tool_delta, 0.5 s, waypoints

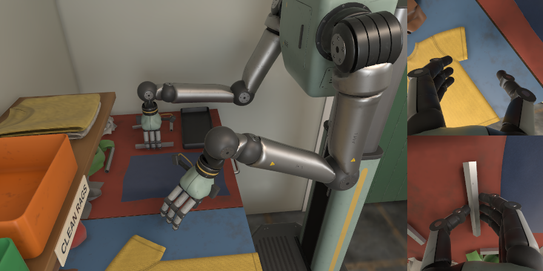R -220 692 1019, -1 100 1, 8 1 -100, 15, tips 0 -17 144, 23 15 146, 0 15 146, -23 15 146. L -68 597 559, -42 91 -3, 58 29 76, 84, tips 0 52 145, 23 -50 147, 0 -50 147, -23 -50 147. Base. Camera 1511, -1 54 84, 100 3 0

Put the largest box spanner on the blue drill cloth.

R502512476499501513485t500514494i500493497m500492497r500492497 L500500500500500500501t500500500i500500500m500500500r500500500 B500500500
